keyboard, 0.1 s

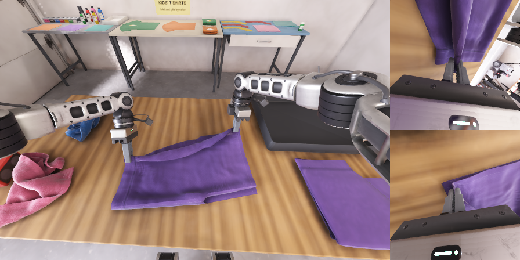R 178 468 429, 1 98 -18, 6 -18 -98, 3. L -246 474 284, 3 80 -59, 6 -59 -80, 8. Base. Head 0 48. Camera 521, 0 74 67, 100 0 0

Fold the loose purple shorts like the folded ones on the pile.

R> f4 w2 x1 L> f3 w2 x3
